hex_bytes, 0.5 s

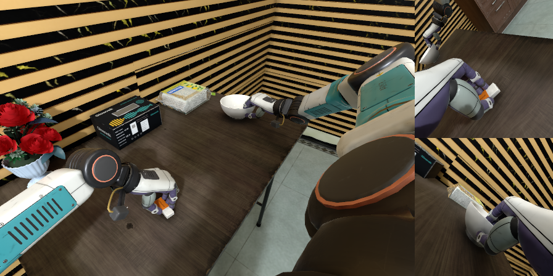R 156 449 730, -40 81 43, -55 -59 59, 0, tips 17 42 119, 19 59 121, 5 52 122, -12 53 118, -28 64 108. L -110 475 319, 0 100 0, -83 0 -56, 15, tips 17 -34 121, 20 -65 123, 4 -63 123, -13 -61 119, -28 -62 108. Camera 502, 0 62 79, 100 0 0

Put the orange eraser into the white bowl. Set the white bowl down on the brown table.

B308775DF80C8CE6E7FFF7F18038028008008008008008008008008008017F38007017993A68B67BF4FEFDB7F7818818800800800800800800800800800800800800
